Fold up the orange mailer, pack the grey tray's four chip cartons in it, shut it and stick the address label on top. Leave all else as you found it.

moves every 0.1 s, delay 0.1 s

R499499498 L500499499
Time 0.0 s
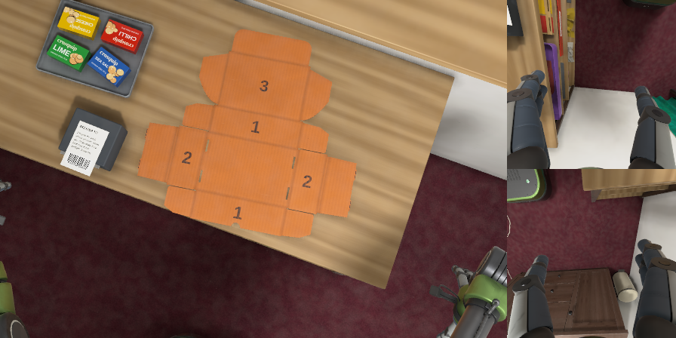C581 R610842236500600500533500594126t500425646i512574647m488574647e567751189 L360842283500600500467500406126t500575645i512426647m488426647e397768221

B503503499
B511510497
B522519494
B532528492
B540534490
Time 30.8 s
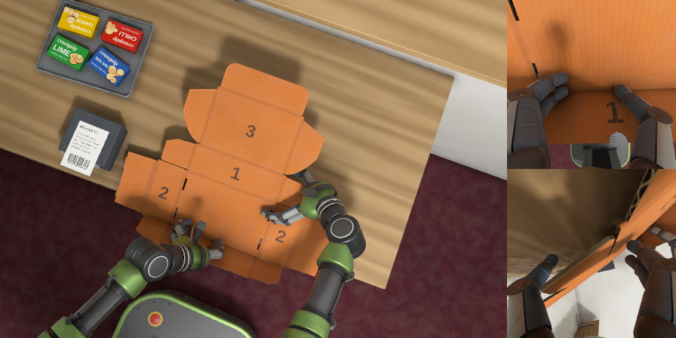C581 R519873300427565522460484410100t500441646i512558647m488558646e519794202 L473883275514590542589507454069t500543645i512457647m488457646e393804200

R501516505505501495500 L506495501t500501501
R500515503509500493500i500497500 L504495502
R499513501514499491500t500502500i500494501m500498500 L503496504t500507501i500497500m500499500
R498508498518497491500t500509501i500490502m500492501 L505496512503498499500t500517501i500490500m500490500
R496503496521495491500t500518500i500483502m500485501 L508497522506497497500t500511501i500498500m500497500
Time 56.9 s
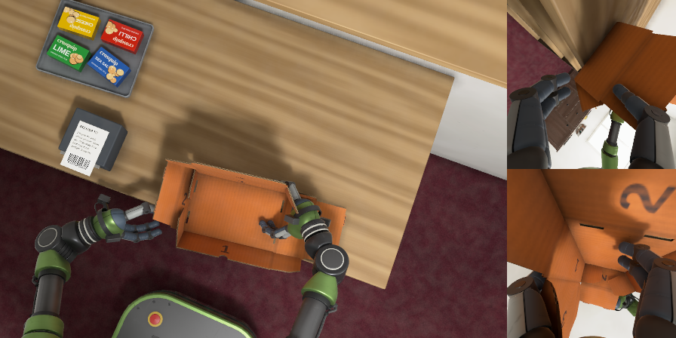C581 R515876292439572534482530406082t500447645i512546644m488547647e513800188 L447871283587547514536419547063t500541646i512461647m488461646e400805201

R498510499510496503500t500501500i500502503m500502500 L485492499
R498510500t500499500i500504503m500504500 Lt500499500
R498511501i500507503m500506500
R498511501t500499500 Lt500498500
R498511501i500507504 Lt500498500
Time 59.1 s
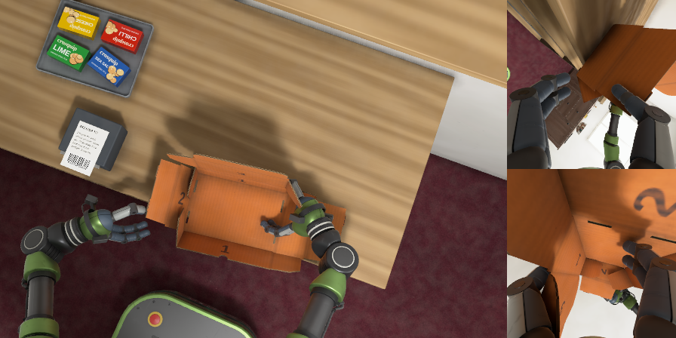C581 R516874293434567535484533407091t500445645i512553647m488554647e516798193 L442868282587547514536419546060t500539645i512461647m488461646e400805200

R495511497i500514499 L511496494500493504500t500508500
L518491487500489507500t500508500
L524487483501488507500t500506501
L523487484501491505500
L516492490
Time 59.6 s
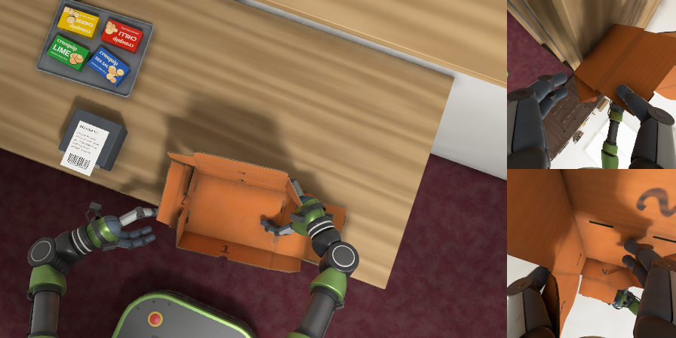C581 R516874294434566535484534407092t500445645i512554647m488554647e516799192 L446866279582552522536422550073t500547645i512457647m488457646e401803187

R495511496 L507497496501497501500
Lt500499500
Lt500498500
Ri500513499
L501501501t500498500
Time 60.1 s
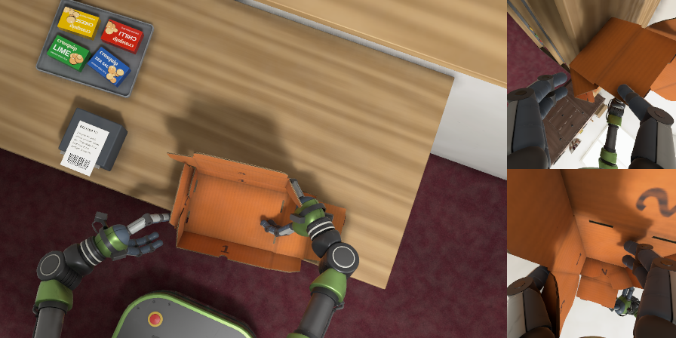C581 R516874294434566536484534407091t500445645i512554647m488554647e516799192 L450864277580554527536422551074t500548646i512457647m488457646e399801181

Lt500498500
L505501499500501499500t500502500i500495500m500495500
L516502493503502496500t500503500
Rt500499501 L526503489505501495500t500504500
L531503489504494497500
Ri500513499 L527503492500490502500t500496500i500505500m500505500
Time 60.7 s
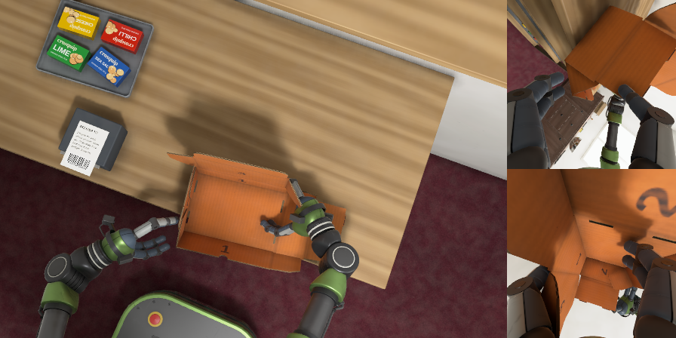C581 R516874294434566536484534407092t500444646i512554647m488554647e516799192 L455864275582549528533418548080t500549646i512452647m488452647e397801181

Rt500501500 L519502497498494506500
Rt500500499i500511499 L511500503498502507500i500505500m500505500
Rt500503500i500500501m500497500 L507499508498508508500t500495500i500504500m500504500
Rt500507501i500495501m500494501 L506498511498510508500t500495500
Rt500506501m500495500 L505499512498511508500t500492500i500506500m500506500
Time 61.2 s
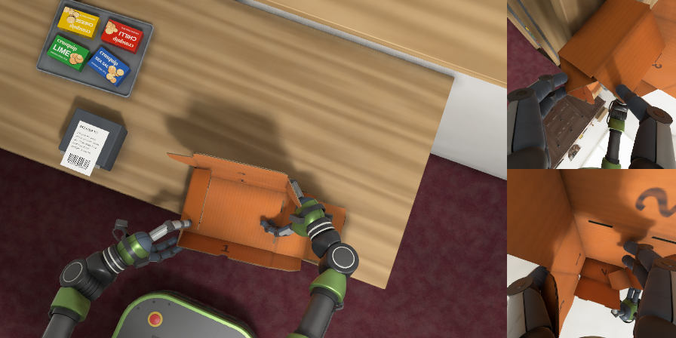C581 R516874293434566536485534407091t500445645i512553646m488552647e516799193 L462864274578556529538422550070t500544646i512458647m488458646e391801179

Rt500505500i500495501m500496500 L505499513498511508500m500506500
Rt500503500i500497501 L506500515497512510500t500498500i500503500m500502500
Rt500501500m500501500 L508501516496513512500
Ri500498502 L509503517495512515500
Rt500499500i500499502 L510505515493510518500
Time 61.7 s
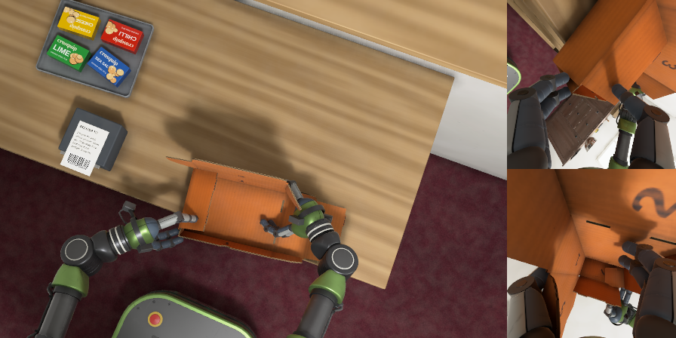C581 R515875293434566536485535408084t500448646i512551645m488548647e516799192 L464864278573567514556430544062t500539645i512460647m488462646e394803186

L510508513491506521500t500495500i500508500m500506500
Rm500501500 L510512510490503522500
L508517508491500518500
L506519507494499512500
L504515505497499506500
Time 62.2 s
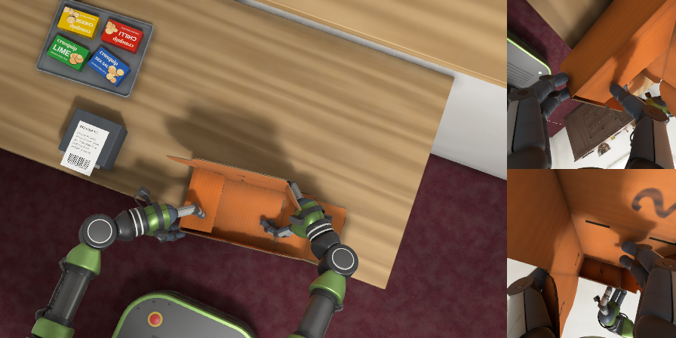C581 R515875293434566536485535408086t500446645i512550645m488549647e516799192 L467868281553585499575454547057t500535645i512459647m488465647e395804196

Lt500500499i500508500m500501500
L502505503t500502500i500507500m500500499
Rm500501500 Lt500503500i500506500m500499500
Ri500501502 Lt500503501i500505500
L502503503499500500500
L502507503498500504500t500497500i500507500m500503500
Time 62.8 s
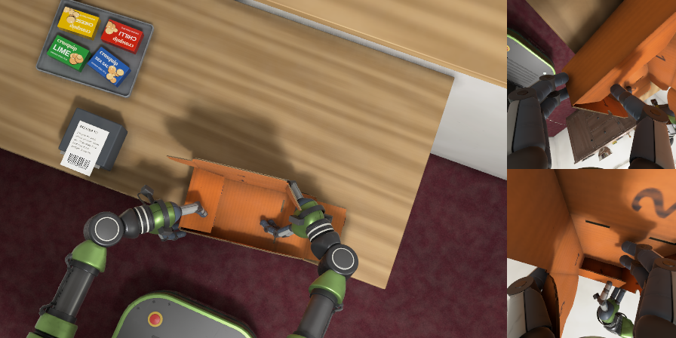C581 R515875293434566536485535408087t500446645i512550645m488550647e516799192 L467870282549587498577457548059t500537645i512459647m488464646e396804198

L502512503496500509500
L502516504495500514500
L502518504494500516500
L502518503493501519500m500503500
L502517502493502522500t500498500m500504500
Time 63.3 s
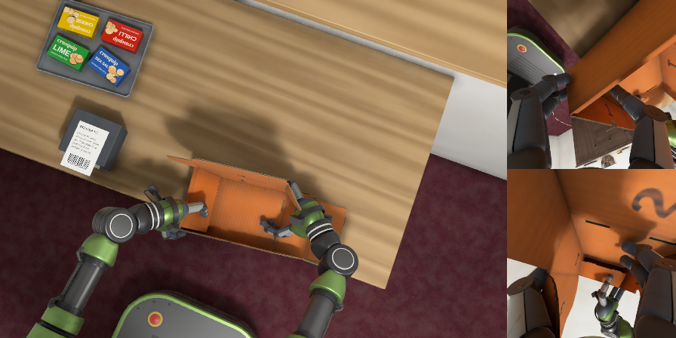C581 R515875293434566536484535408087t500446645i512550645m488550647e516799192 L467875282535593493583473549054t500535645i512463647m488465646e397805202

L502514501494504522500t500493499i500506499m500508499
L501512501495505520500t500492499i500507499m500508499
L499508500496506514500t500492499i500507500m500508499
L498506499497506509500t500492499i500508500m500509499
L497503499498506505500t500492498i500509499m500510498
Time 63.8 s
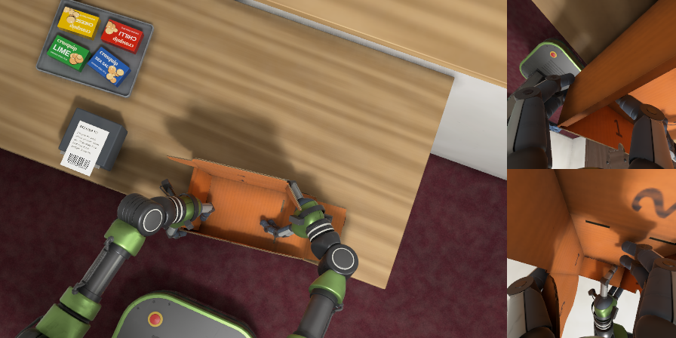C581 R515875293434566536484535408087t500446645i512550645m488550647e516799192 L467879282508598484589500545042t500529644i512469646m488470646e402805212

L497503499499506503500t500491498i500509498m500510498
L497502500499505502500t500491498i500510498m500510498
L497502500t500492499i500509499m500509499
L497501500499502501500t500492499i500510499m500510499
L497501500499502501500t500491498i500510498m500510498
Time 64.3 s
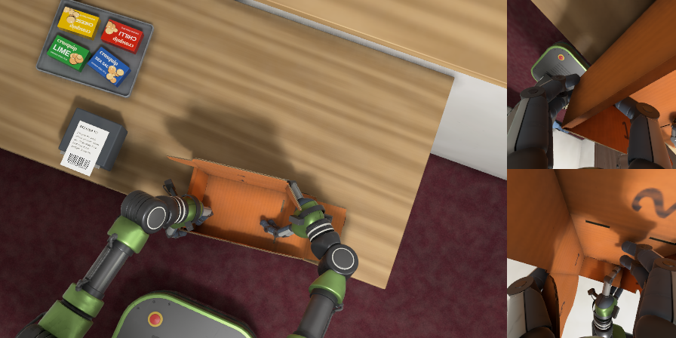C581 R515875293434566536484535408087t500446645i512550645m488550647e516799192 L466880281503598482592504539027t500522643i512476646m488478645e403804213

L497502500t500489497i500511498m500510498
L496502500t500487496i500511498m500510498
L496501500t500487495i500511497m500510497
L495502500t500485495i500512497m500511497
L495502500t500484495
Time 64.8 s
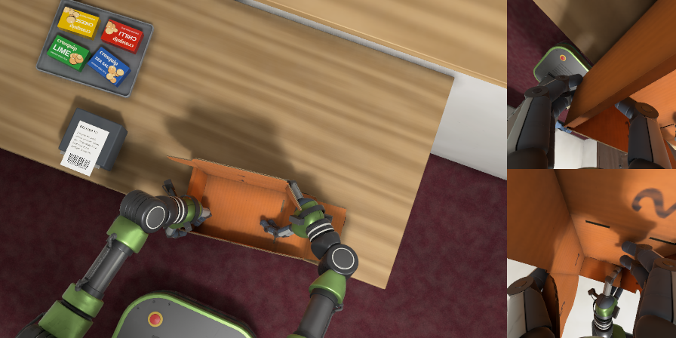C581 R515875293434566536484535408087t500447645i512550645m488550647e516799192 L465880280502598482593505537023t500521644i512480646m488483645e403804213

L494502499t500483494i500512496m500511496
Lt500482493i500512496
hold
Lt500480492i500512496m500510496
Lt500479492i500513495m500511496
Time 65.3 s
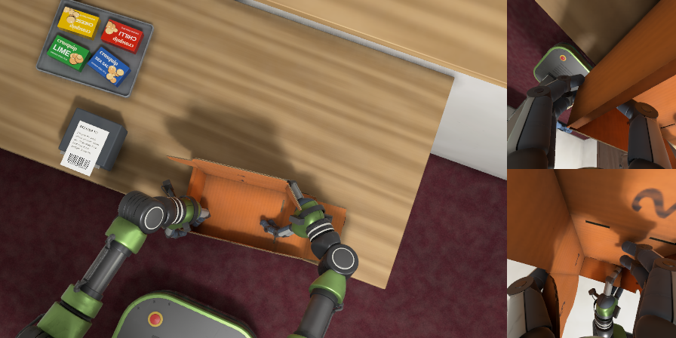C581 R515875293434566536484535407087t500447645i512550645m488550647e516799192 L464880280502598482593505537019t500520643i512482645m488485645e403805212

Lt500480492i500514495m500511496
Lt500481493i500515495m500512496
L500500501500500500500i500516494m500513495
Lt500483493i500516494m500514495
Lt500484492i500518493m500515494
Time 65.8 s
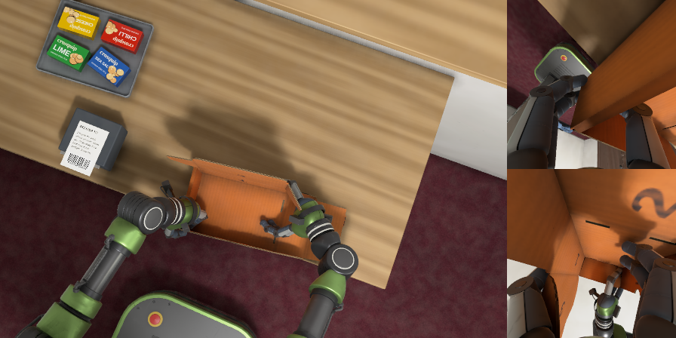C581 R515875293434566536484535408087t500447645i512550645m488550647e516799192 L464880280502598482593505537006t500511641i512486645m488489644e403805212

Lt500485493i500519493m500516494
Lt500486494i500520492m500516494
Lt500487494i500520491m500516493
hold
L502500502t500494497i500510496m500507497
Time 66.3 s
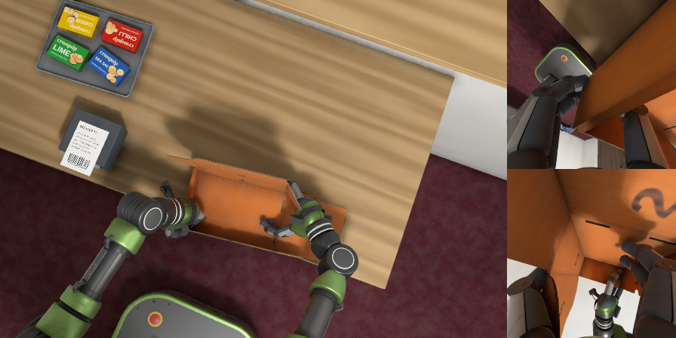C581 R515875293434566536485535408087t500447645i512550645m488550647e516799192 L463880280501598482593506537000t500506640i512488645m488493644e403805212

L500500502500500500500t500500499i500499500m500499500
Lt500502500i500498500m500498500
L500500501500501500500t500503500i500498500m500497500
L500499501t500503500i500497500m500497500
Lt500508502i500494501m500491501
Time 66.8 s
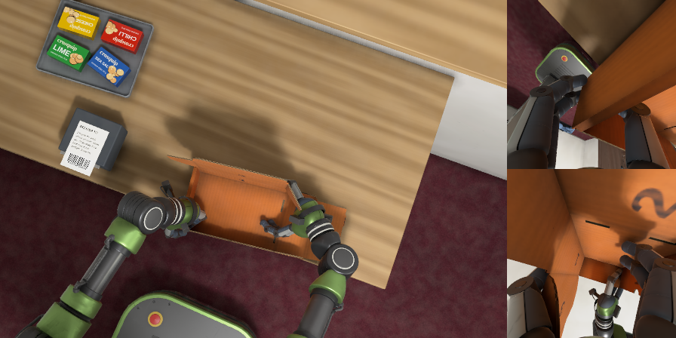C581 R515875293434566536484535408087t500447645i512550645m488550647e516799192 L463880280501598482593506536005t500509641i512485645m488490644e403805212

L499499502499507500500t500511503i500493501m500489501
L500500505499516500500t500510504i500495501m500488502
L500501507499524500500t500507503m500495502
L501501508500528500500m500499501
L501501507500529500500
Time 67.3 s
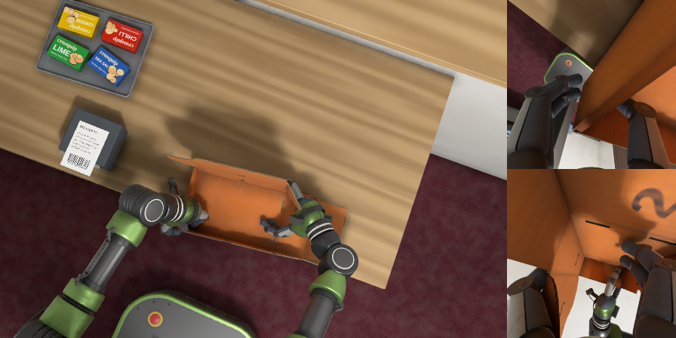C581 R515875293434566536484535408087t500447645i512550645m488550647e516799192 L463880281498598481598506518026t500521645i512479646m488477647e404804215

L501501507500529500500t500501501
L501501505499523500500t500496501i500504501m500505500
L501501503499514500500t500496500i500504500
L501501501t500496500i500505500m500505500
L501501499500502500500t500496499i500503499m500503499
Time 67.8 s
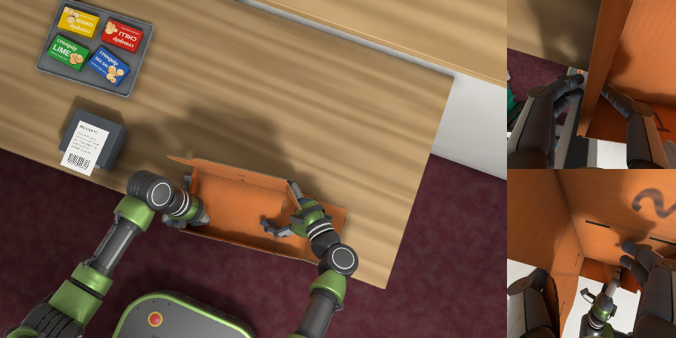C581 R515875293434566536484535407087t500447645i512550645m488550647e516799192 L464880283492598483599505485020t500518646i512482647m488482647e409803223

Lt500488496i500509497m500508497
Lt500481491i500514494m500515494
Lt500481490i500516494m500517493
L501500500t500484491i500516493m500518492
Lt500483490i500518492m500520491
L500500500t500482490i500518492m500521491
Lt500481489i500519491m500522490
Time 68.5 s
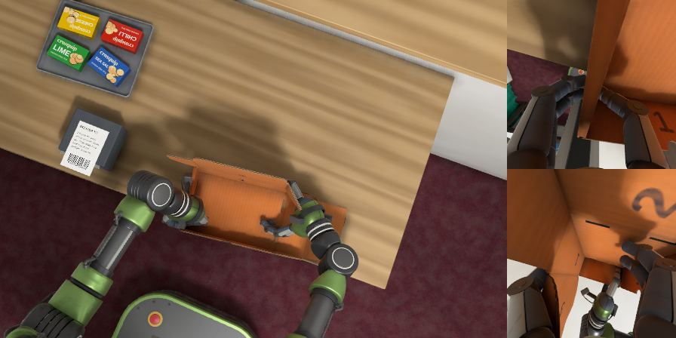C581 R515875293434566536484535407087t500447645i512550645m488550647e516799192 L463880283492598483598506483003t500507642i512488645m488486645e409803223

L499500501
Lm500521491
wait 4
L499499500
hold
hold
L499499499t500481489i500517492m500519491
Lt500490496i500508497m500510497
L500499499t500501500i500499500m500500501
L501500499t500501500i500498500m500498500
L502500498t500502500i500497500m500497500
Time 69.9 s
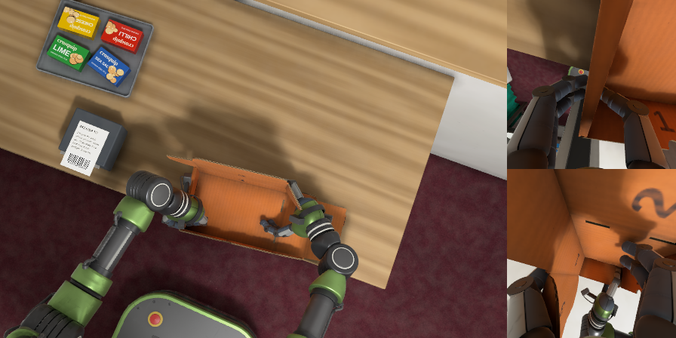C581 R515875293434566536484534407087t500447645i512550645m488550647e516799192 L463880283492598483599505484005t500509643i512488645m488486646e408803223

Lt500503500i500497500m500497499
L502500499
Lm500499499
hold
hold
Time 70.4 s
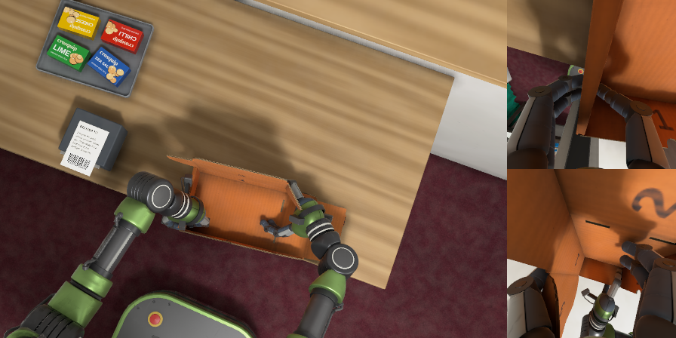C581 R515875293434566536484535407087t500447645i512550645m488550647e516799192 L464880282492598483599505484014t500513643i512483645m488481646e408803222

L500495498498492495500t500505500i500496500m500497500
L500489497497483490500t500507501i500494500m500496500
L499485496497476487500t500517502i500486501m500486501
L500484497497474487500t500516502i500487501m500487501
L501485498498475489500t500512502
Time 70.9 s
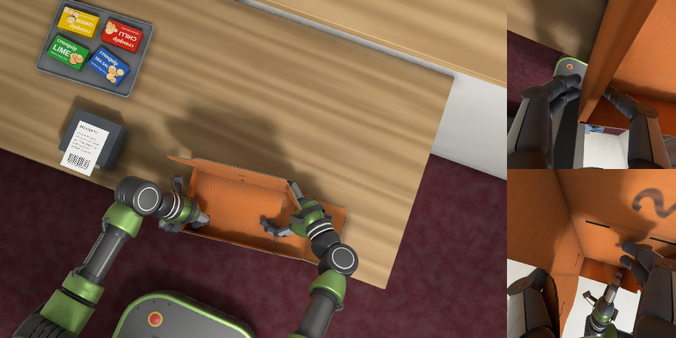C581 R515875293434566536484535407087t500447645i512550645m488550647e516799192 L464876281506598480600495503034t500525644i512474646m488473646e405804218

L502485499499475490500t500505501i500497500m500498500
L502486500500476491500t500510500i500491500m500492500
L501487501501475490500t500510500i500491500m500492500
L499488502503475488500i500492500
L497489502506475485500
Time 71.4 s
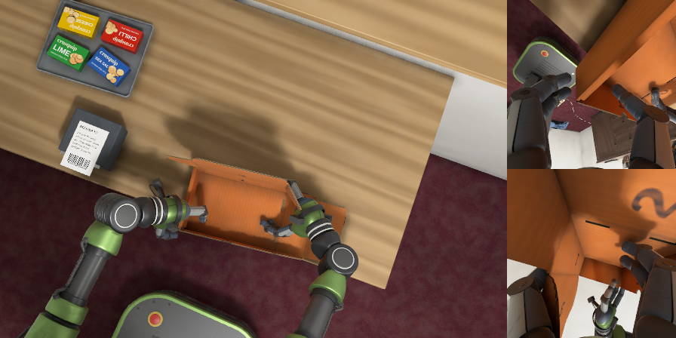C581 R515875293434566536484535407087t500447645i512550645m488550647e516799192 L465870280527595486590480538062t500540645i512462646m488461647e399805206

L495490502508475484500
L494491501508475483500
L494492501506474483500
L495494501501475483500
L496495501493476483500
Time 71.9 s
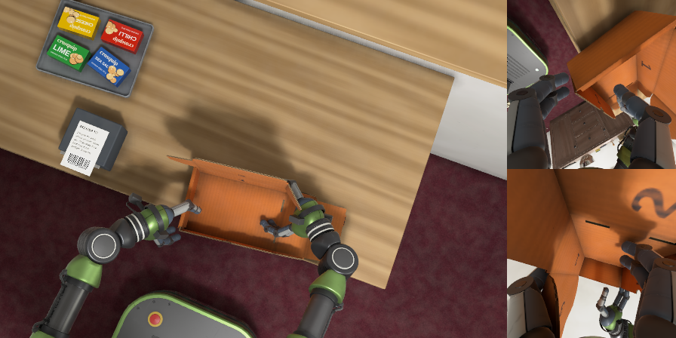C581 R515875293434566536485535407087t500447645i512550645m488550647e516799192 L464865281550586509563457564066t500542645i512459646m488459647e392803190

L497496501487477482500
L499496500483477481500
L499498499481478480500
L500499500482479481500
L500501503484482483500
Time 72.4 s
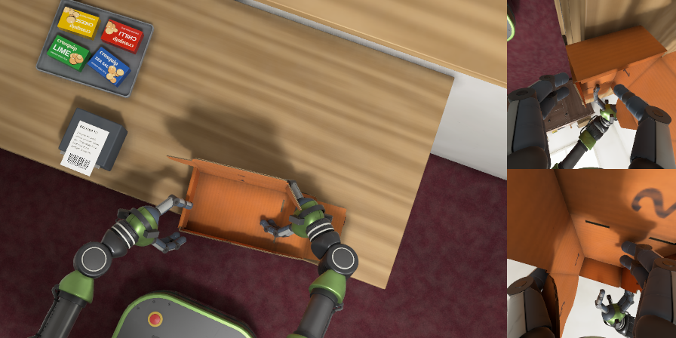C581 R515875293434566536485535407086t500447645i512550645m488550647e516799192 L463863281568572513525461588066t500542645i512459646m488459647e390802184

L502506507490488489500
L503511511
L503515510498498499500
L502517508
L501517505
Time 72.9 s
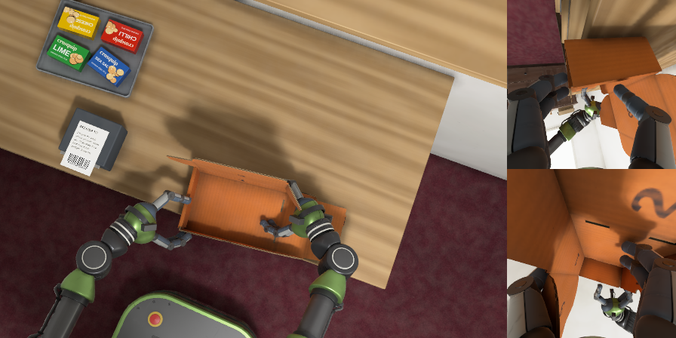C581 R515875293434566536485535407086t500447645i512550645m488550647e516799192 L464866284575565514508469595067t500542645i512458646m488459647e390802185

L500517504
L500516503
Li500502501
Li500503501
hold
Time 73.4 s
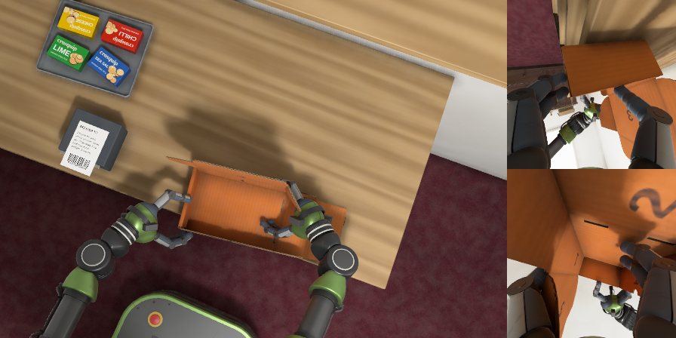C581 R515875293434566536485535408086t500446645i512549645m488550647e516799193 L464868284575564516508467594067t500542645i512457647m488459647e391802187

Lt500500501
Li500504500
L499504500t500491501i500500499m500508500
L499490495t500487501m500512500
L498475492498501502500m500507500
L498462491500503503500t500488500i500499500m500498500
